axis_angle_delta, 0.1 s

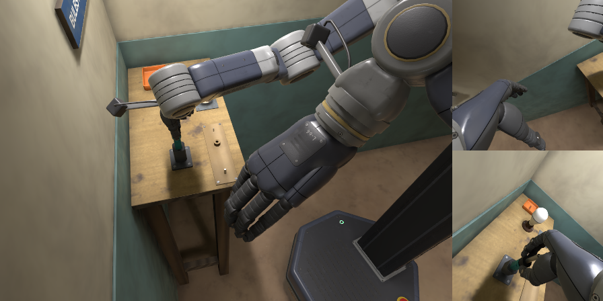R 546 -372 114, 0 0 -100, -19 -98 0, 16, tips 15 30 124, 24 61 125, 6 62 125, -10 43 56, -22 41 51. L 492 -50 274, 0 0 -100, -100 0 0, 96, tips 15 12 123, 21 -106 124, 4 -106 125, -13 -107 122, -28 -104 102. Base. Camera 628 101 619, -26 -57 -78, -91 42 0

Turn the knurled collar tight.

right position: 0.0 0.0 0.0; rotation: 0.08 0.04 1.00 0.5; gripper: 0.1; thumb: 0.1 1.0 -0.3; index: -0.1 -0.6 -0.2; middle: 0.1 -0.5 -0.2; ring: 0.0 0.0 0.0; little: 0.0 0.0 0.0
left position: 0.0 0.0 0.0; rotation: 0.32 -0.95 -0.02 0.1
base: 0.0 0.0 0.0
